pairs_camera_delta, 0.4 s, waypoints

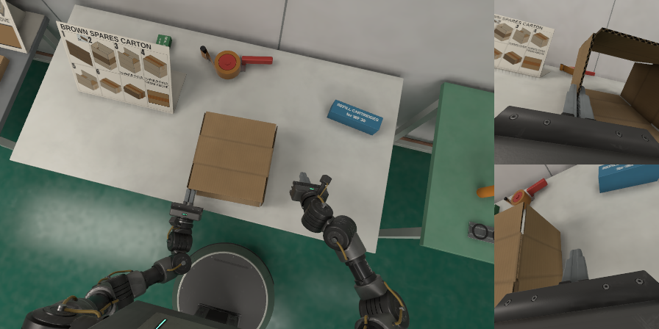R 193 41 1115, -5 -53 85, 98 16 15, 0. L -202 78 1190, 20 -97 11, 98 20 -4, 3. Base. Camera 1271, 0 -22 -98

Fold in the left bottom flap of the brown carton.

R: position x=-21 y=+56 z=+12 rotation rx=+13.2 ry=-5.5 rz=-3.0 grip=+53 | L: position x=-1 y=+0 z=+0 rotation rx=-0.2 ry=+0.3 rz=+0.0 grip=-2 | base forward=+0 left=+0 turn_left=+0.0
